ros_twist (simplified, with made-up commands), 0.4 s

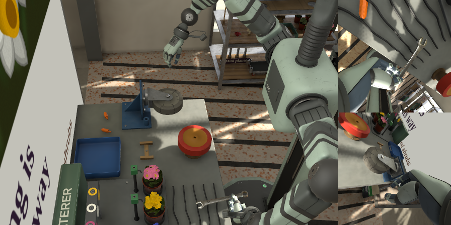R 446 -309 160, 1 -1 -100, 74 67 0, 11, tips 13 23 105, 13 56 105, 5 37 62, -8 34 55. L 274 271 59, 11 -98 -15, 1 -15 99, 0, tips 14 -33 104, 20 -46 105, 6 -44 105, -8 -35 48. Base. Camera 524 860 1082, -4 -69 -72, -100 4 2

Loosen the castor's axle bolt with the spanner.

right_twist: {linear: {x: 0.000, y: -0.001, z: 0.000}, angular: {x: 0.00, y: 0.00, z: 0.00}}
right_gripper: {position: 0.011}
right_thumb: {thumb_x: 0.000, thumb_y: 0.000, thumb_z: 0.000}
right_index: {index_x: 0.000, index_y: 0.000, index_z: 0.000}
right_middle: {middle_x: 0.000, middle_y: 0.000, middle_z: 0.000}
right_ring: {ring_x: 0.000, ring_y: 0.000, ring_z: 0.000}
left_twist: {linear: {x: 0.066, y: -0.163, z: 0.136}, angular: {x: -0.01, y: -0.06, z: -0.19}}
left_gripper: {position: 0.000}
left_thumb: {thumb_x: 0.000, thumb_y: 0.000, thumb_z: 0.000}
left_index: {index_x: 0.000, index_y: 0.000, index_z: 0.000}
left_middle: {middle_x: 0.000, middle_y: 0.000, middle_z: 0.000}
left_ring: {ring_x: 0.000, ring_y: 0.000, ring_z: 0.000}
cmd_vel: {linear: {x: 0.000, y: 0.000}, angular: {z: 0.000}}
